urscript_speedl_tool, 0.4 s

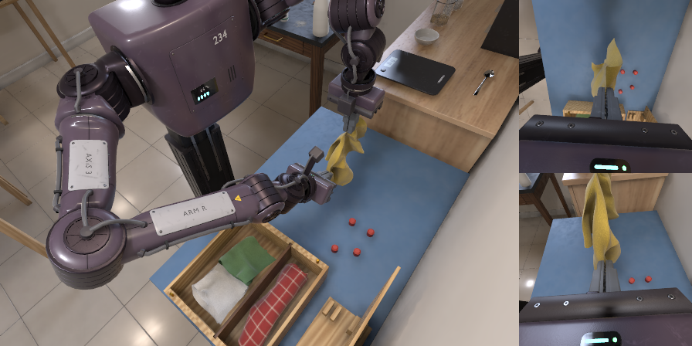R 102 672 470, 52 60 60, 76 -1 -65, 1. L 159 569 538, 0 100 0, 76 0 -65, 2. Base. Camera 901, -8 80 59, 99 10 0

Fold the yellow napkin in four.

speedl(in_tool([0.000, 0.001, 0.001, 0.00, 0.00, 0.00]), a=5) # right
rq_move(173) # right
speedl(in_tool([0.000, 0.000, 0.000, 0.00, 0.00, 0.00]), a=5) # left
rq_move(255) # left
set_base([0.000, 0.000, 0.000])
